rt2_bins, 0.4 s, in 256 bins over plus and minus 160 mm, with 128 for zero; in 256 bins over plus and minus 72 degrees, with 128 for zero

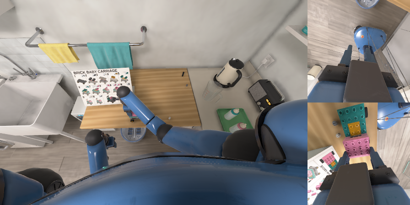R 482 92 113, 1 1 -100, -99 14 -1, 63. L 262 233 91, 0 0 -100, 0 -100 0, 40. Base. Head -10 59. Camera 93 -12 834, 51 -9 -86, -17 -99 0

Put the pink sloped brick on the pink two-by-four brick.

0 128 128 139 128 128 128 50 128 128 128 128 128 128 145 128 128 128 128 128
